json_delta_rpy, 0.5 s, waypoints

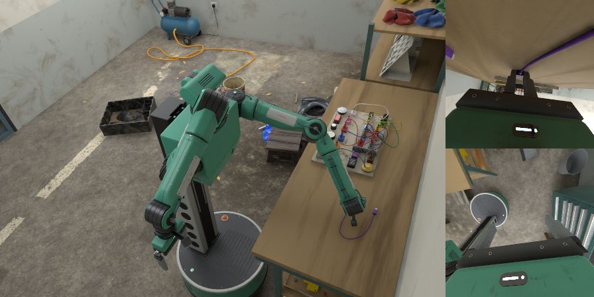R 261 -539 419, 0 0 -100, 0 -100 0, 110. L 683 243 16, -14 76 -64, -98 -18 0, 16. Base. Camera 823 -963 1471, -42 60 -68, 87 48 -12

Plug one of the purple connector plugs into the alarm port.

{"right": {"position": {"x": 0.0, "y": 0.2, "z": 0.2}}, "left": {"position": {"x": 0.1, "y": 0.4, "z": 0.1}, "rotation": {"roll": -0.5, "pitch": 0.0, "yaw": 0.0}, "grip": 0.07}}
